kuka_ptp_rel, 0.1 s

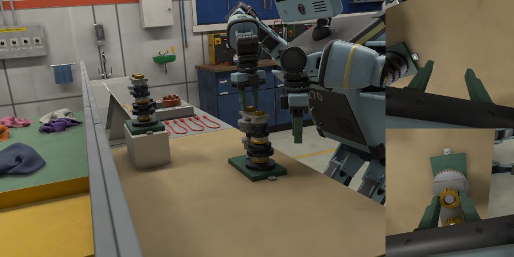R joints 160 3 -119 95 -47 66 155, 438 26 221, 0 0 -100, -99 -11 0, 36. L joints 123 64 -82 118 -82 100 -156, 438 310 189, 0 0 -100, 50 86 0, 60. Torso joints 391. Base. Camera 969 1089 475, -28 -92 -26, -95 31 -8

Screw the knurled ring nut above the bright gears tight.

R: GRIP(23.7)
